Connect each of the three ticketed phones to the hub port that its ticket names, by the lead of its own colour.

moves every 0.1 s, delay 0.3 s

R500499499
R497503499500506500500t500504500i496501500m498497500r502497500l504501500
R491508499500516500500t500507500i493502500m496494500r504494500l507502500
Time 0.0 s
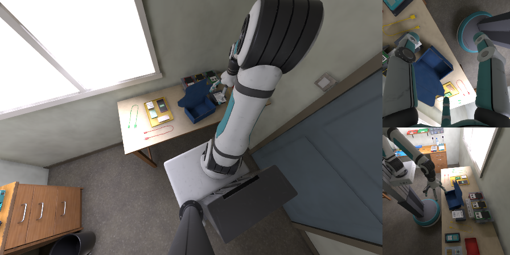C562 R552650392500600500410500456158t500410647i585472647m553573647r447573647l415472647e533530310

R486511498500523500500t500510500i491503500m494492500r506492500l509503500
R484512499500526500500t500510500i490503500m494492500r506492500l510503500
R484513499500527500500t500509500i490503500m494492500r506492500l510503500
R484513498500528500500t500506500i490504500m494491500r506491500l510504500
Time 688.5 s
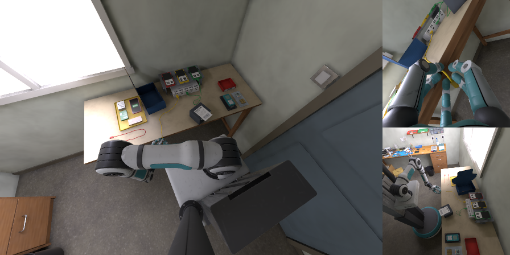C562 R448715336527520594474596487027t500478647i520494647m513517647r488517646l481494646e441600278

R501500501t500502500i498501500m499498500r501499500l498500502
R500501501t500501499i498500499m499499499l499500500
Rt500504498i493502497m496495497r504495497l504502498
R501501501t500507497i489503495m493491495r506491495l509504496
R501501501t500510495i486505492m491488492r508488492l513505493
Rt500507497i492503495m495492495r505493495l508503495
Rt500502499i500501500m499498499r502499499l500499500
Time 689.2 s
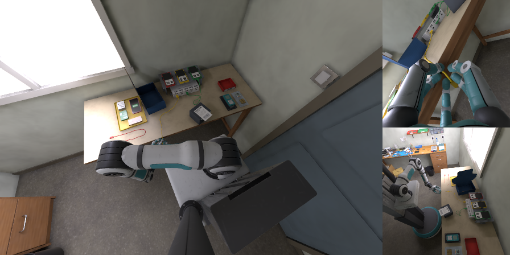C562 R448715336527520594474596487020t500481645i516495645m510514645r490515645l483494645e440601278

Ri502500502m499499500l497499502
Rr502499500l498500502
Rt500501500i503500501m499499500r501500500l497500502
Ri502500501l498500501
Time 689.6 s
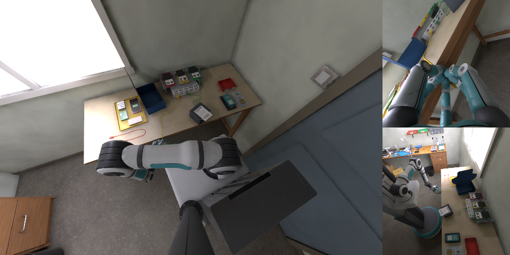C562 R448716336527520594474596487012t500484644i508497641m508510643r491511643l491496641e440602278

Rr502499499
hold
hold
hold
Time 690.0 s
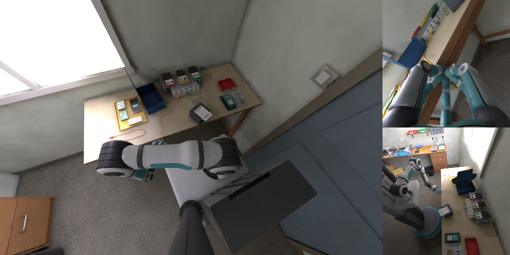C562 R448716336527520594474596487013t500485644i510496643m509511644r491511644l488496643e440601278

hold
hold
Rl501500500
hold
hold
Ri500501500m498498499
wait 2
R501499500499499500500
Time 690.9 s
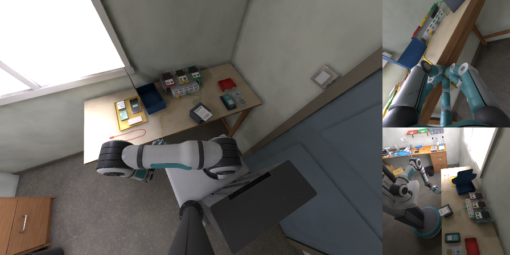C562 R448716336527520594474596487013t500485644i510496643m509511644r491511644l488496643e440601278

R501498499498499500500
R500496499497499500500
R500496500496499500500
R501495500495498500500
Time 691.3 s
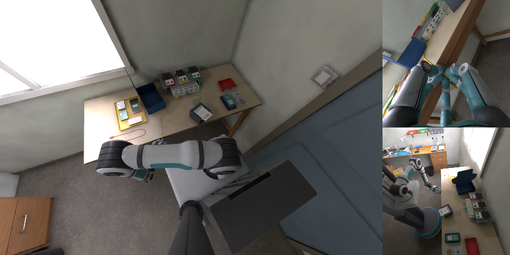C562 R448716336526522594474596485013t500485644i510496643m508511644r491511644l489496643e441600278

R501494499494497499500
R500492499492496498500
R500491499490496498500
R501490500489496499500t500501500
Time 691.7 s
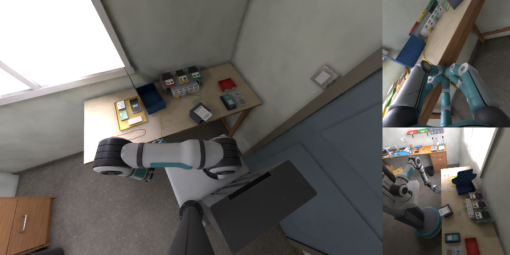C562 R448714336524528593476594478013t500485644i510496643m508511644r491511644l489496643e442595278

R501489500488496499500
R501488501486497500500
R501487503484499501500i499500500r502498499
R503485505482502502500l501501500
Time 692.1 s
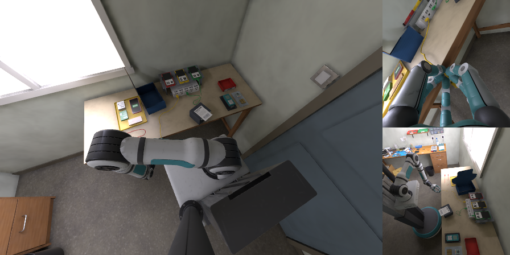C562 R447710336519542589480590461012t500485645i510496643m508511644r491511644l489496643e445582280

R503485506480504503500t500502500i498501500m498497499r503498499
R504485508480507504500i499501500m498498499r502498499
R506485509480509504500
R507485510480511505500t500502499m497497499r503498499l501501500
